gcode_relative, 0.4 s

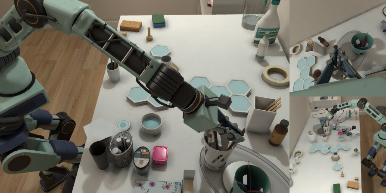R 406 -708 185, 50 -49 -71, -76 -64 -10, 6. Camera -31 -886 800, 41 55 -73, 76 -65 -6

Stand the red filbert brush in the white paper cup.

G91 G1 X0.5 Y-6.8 Z43.2 A0.0 B0.0 C0.0 S0.3
